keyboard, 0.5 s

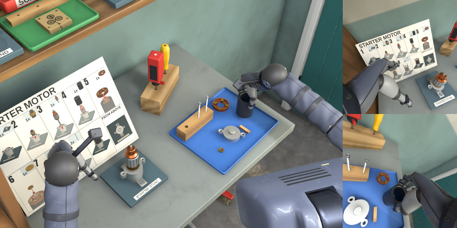R 259 1054 995, 0 100 0, -25 0 97, 50, tips 15 13 124, 24 79 125, 6 78 125, -9 41 58, -21 40 53. L -227 938 652, 28 92 27, 69 0 -73, 96, tips 15 12 123, 21 -106 124, 4 -106 125, -13 -107 122, -28 -104 102. Base. Camera 1145, 1 75 66, 100 -1 0

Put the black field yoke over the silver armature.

R> a84 r46 s60 q14 x15 ring -1 1 0 little -1 2 -2
